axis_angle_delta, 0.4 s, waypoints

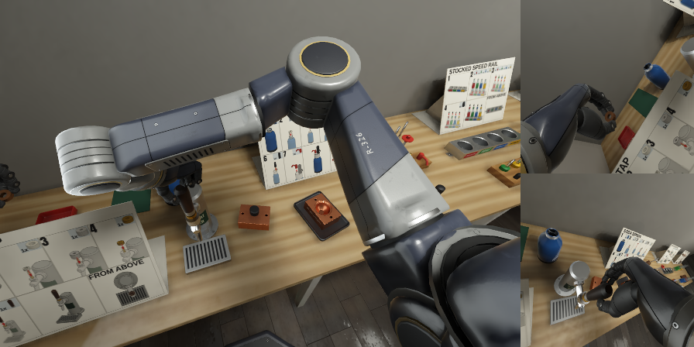R 451 53 322, 0 -1 -100, 80 -60 1, 35, tips 14 21 124, 23 70 125, 6 72 125, -10 43 56, -22 42 51. L 493 364 377, 32 12 -94, -89 39 -25, 14, tips 15 -31 124, 24 -60 125, 7 -60 125, -10 -43 56, -22 -42 51. Base. Head -17 49. Camera 109 -20 726, 63 -20 -75, -30 -95 0

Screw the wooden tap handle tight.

right position: -0.1 0.0 -0.1; rotation: 0.01 0.01 1.00 41.0; gripper: 3.7; thumb: 0.1 -0.1 0.0; index: 0.0 0.2 0.1; middle: 0.0 0.0 0.0; ring: 0.0 -0.1 0.4; little: 0.0 -0.2 0.4
left position: 0.0 0.0 0.0; rotation: 0.69 -0.72 0.11 0.1; gripper: 0.0; thumb: 0.1 -1.0 -0.3; index: -0.1 0.7 -0.2; middle: 0.0 0.3 -0.1; ring: 0.0 0.0 0.0; little: 0.1 0.1 0.1
base: 0.0 0.0 0.0
head: 0.1 -0.1
